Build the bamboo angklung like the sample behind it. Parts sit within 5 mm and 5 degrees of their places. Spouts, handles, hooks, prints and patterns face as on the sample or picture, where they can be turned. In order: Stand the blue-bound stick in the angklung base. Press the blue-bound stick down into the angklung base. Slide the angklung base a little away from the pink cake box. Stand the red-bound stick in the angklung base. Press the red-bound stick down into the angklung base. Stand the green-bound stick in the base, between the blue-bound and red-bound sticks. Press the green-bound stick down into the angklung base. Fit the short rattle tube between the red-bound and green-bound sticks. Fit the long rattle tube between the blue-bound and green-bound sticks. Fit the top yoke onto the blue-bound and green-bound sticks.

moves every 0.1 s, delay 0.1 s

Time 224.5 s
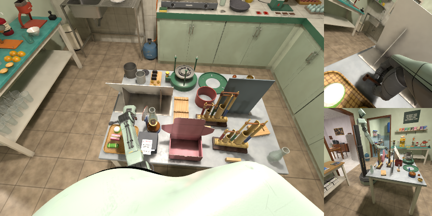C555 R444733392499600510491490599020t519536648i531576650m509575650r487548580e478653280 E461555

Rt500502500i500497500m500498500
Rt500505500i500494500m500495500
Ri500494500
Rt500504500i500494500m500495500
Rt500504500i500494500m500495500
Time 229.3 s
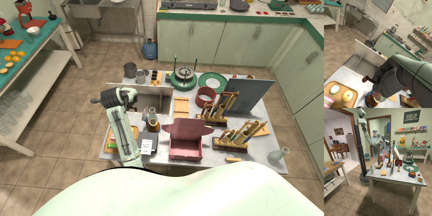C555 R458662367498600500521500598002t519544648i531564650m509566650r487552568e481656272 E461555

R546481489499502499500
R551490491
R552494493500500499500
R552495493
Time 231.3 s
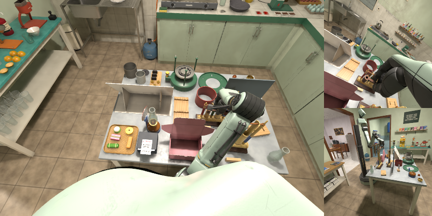C555 R570647351500600506520494598002t519544648i531564650m509566650r487552568e525651273 E461555

R551494493
R550495493501500499500
R550495493i498491497r500500499
R551494492501500499500
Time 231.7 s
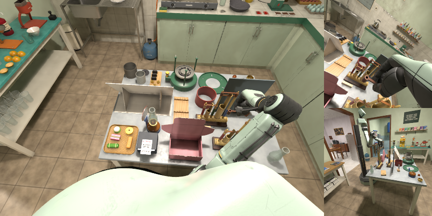C555 R593645348500600508520493598003t519544648i531565650m509566650r487552568e538644274 E461555

R550495493502500499500
R544502494
R535510495
R519514497
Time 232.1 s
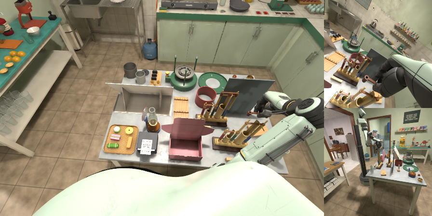C555 R612646345500600509519491598003t519544648i531565651m509566650r487552567e549638273 E461555

R505515499
R499510500
hold
hold
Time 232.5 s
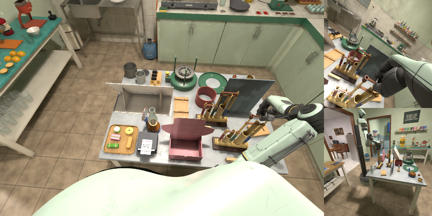C555 R614650345501600509519491598003t519544648i531565651m509566650r487552567e549639272 E461555

hold
hold
hold
hold
hold
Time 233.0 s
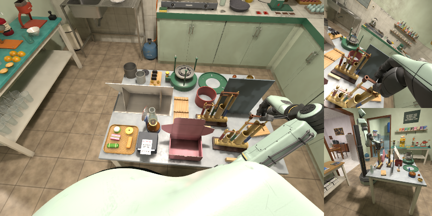C555 R614650345501600509519491598003t519544648i531565651m509566650r487552567e548639272 E461555

hold
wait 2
R500499499500498501500
R501499499501497501500
R501501499501497501500
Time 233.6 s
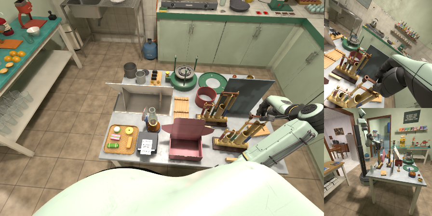C555 R614650344500600510517490598003t519544648i531565651m509566650r487552567e549638272 E461555

R501503499500497501500
R501504499500498501500
R500506500
R499507500
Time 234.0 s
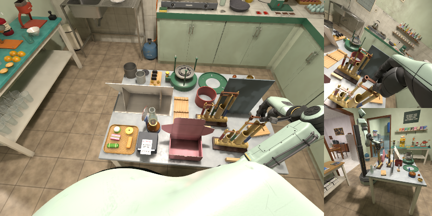C555 R615652344498599510514490598003t519544648i531565651m509566650r487552567e550638271 E461555

R499507500
R500508500
R500510499
R500511499
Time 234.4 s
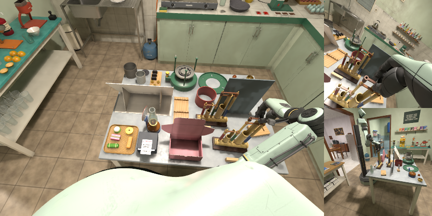C555 R614655344498599510514490598003t519544648i531565651m509566650r487552567e549639271 E461555

R500509500
R500505500
hold
hold
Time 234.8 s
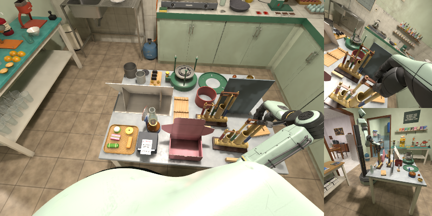C555 R614658344498599510514490598003t519544648i531565651m509566650r487552567e548640270 E461555

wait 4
Rt504527489i497486494m498488494
Rt503521492i498489495m499490495
Rt501507498i499496499m500497499
Rt500499500i500501500m501500500
Rm500501500
Rt500499500i500501500m500501500
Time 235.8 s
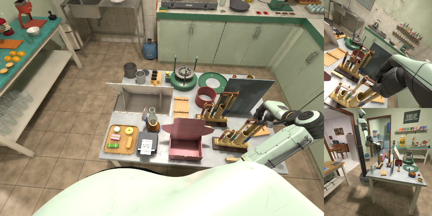C555 R614658344498599510514490598006t519542649i531566651m509567650r487552567e548640270 E461555

Ri499501500m500501500
Rt500497500i499503500m500503500
Rt500493500i499508500m500507500r500499504
Rt500493500i500509500m500507500r500498506
Rt500497500i500506499m499505500r500499506
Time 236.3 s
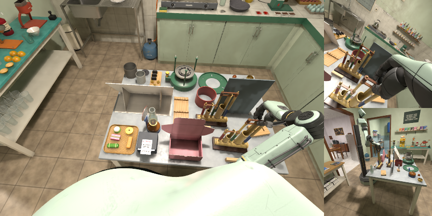C555 R614658344498599510514490598019t519536649i530573651m509574650r487550571e548640270 E461555

Rr500499507
Rt501502500r500499506
R500499500r500499505
R500494500t500501500
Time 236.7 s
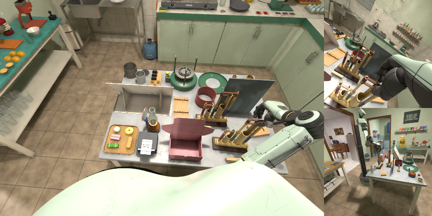C555 R614658344498599510514490598020t520536649i530576650m508576650r487549579e548640270 E461555

R500489499t500501500i501499500m500498500
R500487499499500499500t500505500i501496500m500495500
R500488499497500499500i500496500m500495500
R499493500496499500500t500504500i500496500m500495500
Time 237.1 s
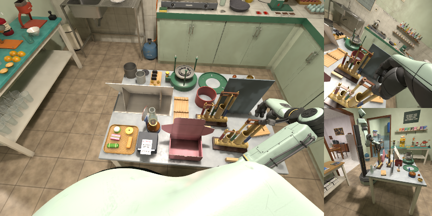C555 R615653344499600508514492599013t520540649i531573650m508572650r487549579e549638272 E461555

R500498502495499500500t500504500i500496500m500495500
R500500502494499499500t500504500i500496500m500495500
R500499502495499499500t500504500i500495500m500495500
Rt500504500i500495500m500495500
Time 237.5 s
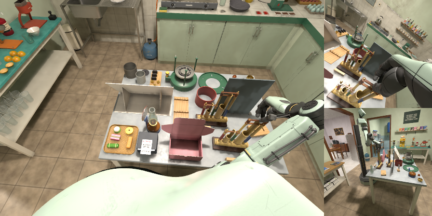C555 R614652344500600500513500599003t520545649i531568650m508566650r487549579e551636275 E461555

Rt500504500i500495500
Rt500504500i500496500
Rt500504499i499498499m500497499
Rt501513496i498494498m500493497r500500497
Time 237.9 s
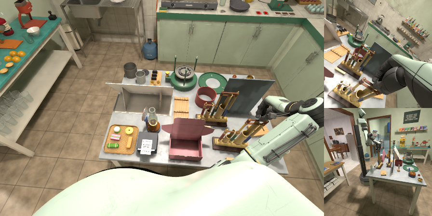C555 R615652344500600500513500599000t520549649i531563650m508562650r487549579e551636275 E461555

Rt502523491i497489496m499489494r500500496
Rt501516494i498492497m499493496
Rt500506498i499497499m499497499r500500497
Rt500500499i501500500m500501500r500500497
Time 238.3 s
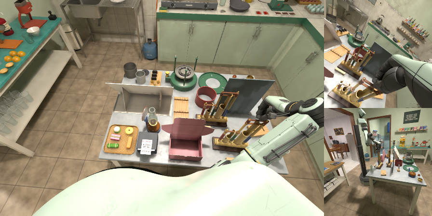C555 R615652344500600500513500599000t520551648i530562650m508560649r487549575e551636275 E461555

Rr500500497
Rr500501497
R500502499m500499500r500501499
R500507498i499499500
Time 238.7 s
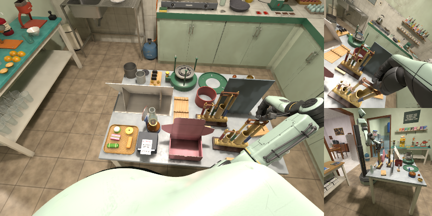C555 R615652344500600500513500599000t520550648i531562650m508562649r487550572e551636275 E461555

R499511498t500503500r500500501
R499513499i499498499m500499499
R499513499
R499515499
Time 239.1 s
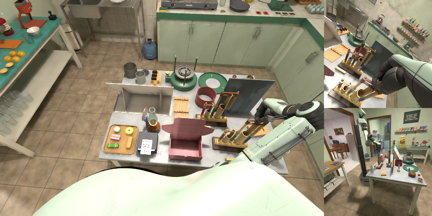C555 R615656344500600501513499599000t520549649i531562650m508559647r487550572e550637274 E461555

R499518499t500506498i499498499m500500501r500500501
R498518500t501517494i498492497m500495499
Rt503527488i497488495m499491496r500500499
R499510500t503529486i497487494m499490495r500501497
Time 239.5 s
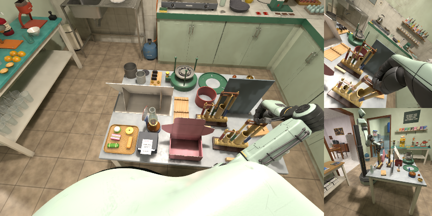C555 R615658344501600501513499599000t520551648i530561649m508558647r487550573e549638274 E461555

R500506500t503528487
R500506500m499489495r500501497
Rm498491496r500501497
hold
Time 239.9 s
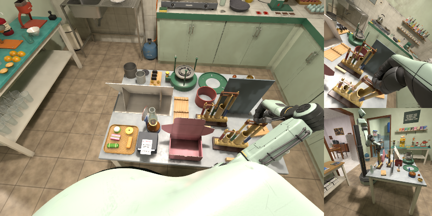C555 R614658344501600501513499599000t520552648i531560649m508557647r487551569e549638274 E461555

R499506499m498489495
hold
hold
Rt501525489i496489495m497493497
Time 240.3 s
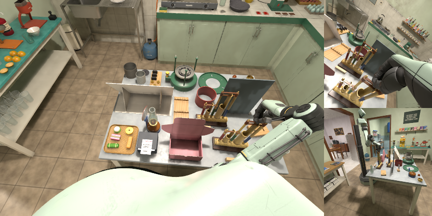C555 R614658344501600501513499599000t521551648i531561649m509556647r487552568e549638274 E461555

hold
Rt502527487i496487494m498490495
hold
R500505501
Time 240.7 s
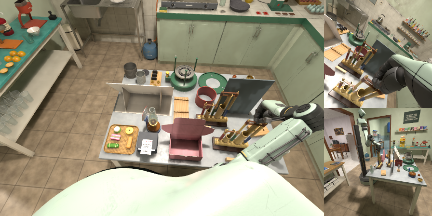C555 R614658344500600501513499599000t521552648i530561649m508555647r487552568e549638274 E461555

R500503502m498493496
R500498503t502525489i498487495m498494497
R500489502t503527487i498486494m499491495
R499478500t503523489i497488495m500493496
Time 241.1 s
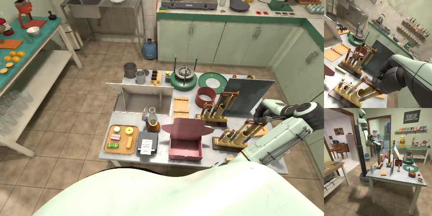C555 R614656344500600500513500599000t520554647i532561650m506555647r487552568e549637274 E461555

R498468495500501500500t501503497i499503499m502507501r500499504
R496469485500503499500t499476502i500522501m503532506r500497508
R491481469501505499500t499465503i501527501m501539505r500498507
R487494456501507499500t499467503i499521501m501529502r500499507
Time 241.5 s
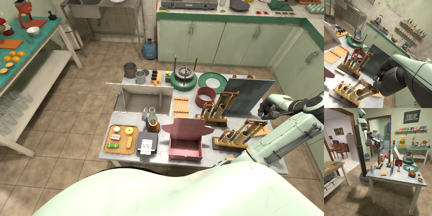C555 R612644337501600501517499599027t520536649i532581651m507582651r487549575e550637272 E461555

R486500451501508499500t500481500i499515499m501514499r500499505
R486501453501508500500
R487501457500508500500
R490501465500506500500
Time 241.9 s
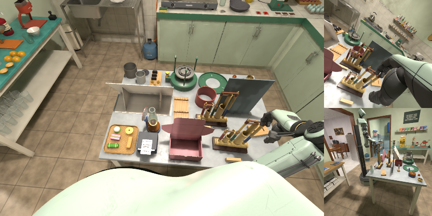C555 R606644317503600503529496596059t520517649i531595650m508595650r487548580e542646261 E461555

R493501475500504500500
R496501484
R498501493499501501500
hold
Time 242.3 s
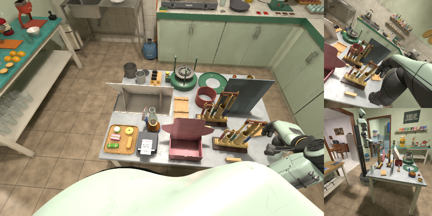C555 R604644310504600503533496594060t520517649i531596650m508596650r487548580e540649257 E461555

hold
hold
hold
hold
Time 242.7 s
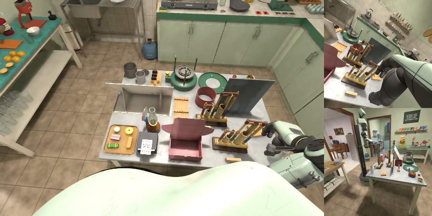C555 R604644310503600503533496594060t520517649i531596650m508596650r487548580e540648257 E461555

hold
hold
hold
hold
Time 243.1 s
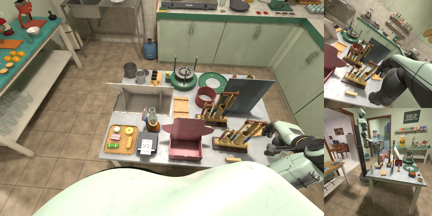C555 R604644310503600503533496594060t520517649i531596650m508596650r487548580e540648257 E461555

hold
hold
hold
hold
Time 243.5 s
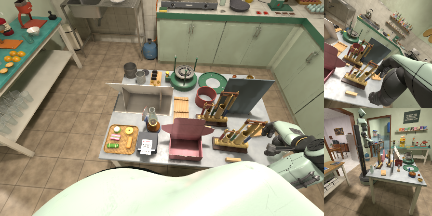C555 R604644310503600503533496594060t520517649i531596650m508596650r487548580e540648257 E461555

done
